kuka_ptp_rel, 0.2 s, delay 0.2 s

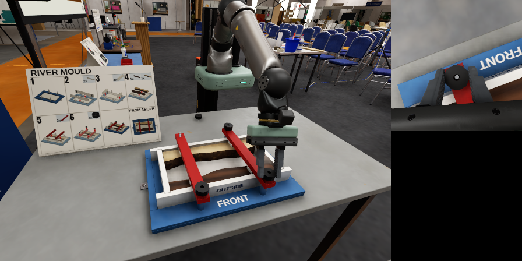R joints 21 64 20 60 -33 34 23, 804 -163 98, 44 -12 -89, -27 -96 0, 32. Torso joints 584. Base. Camera 1081 -446 437, -81 24 -53, 27 96 3

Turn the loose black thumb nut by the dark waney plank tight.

PTP_REL {A1 -4.80, A2 5.33, A3 -6.22, A4 -11.27, A5 2.95, A6 12.06, A7 15.86}
GRIP(0.0)
